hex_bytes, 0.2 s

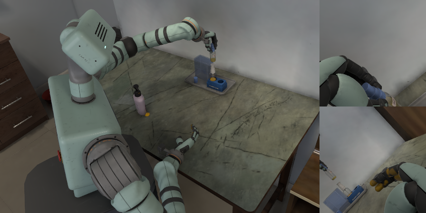R -16 799 804, -11 -5 99, 99 0 11, 43, tips -22 21 90, 18 76 105, 4 77 105. L 151 658 1155, 21 97 9, -63 20 -75, 13, tips 13 -25 104, 17 -51 105, 3 -51 105. Base. Camera 887, -9 64 76, 99 14 0

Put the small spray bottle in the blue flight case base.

8018007FC8008008007A380080080080080080080080080092A7F48DC81482893FFFF800800800800800800800800800800800800
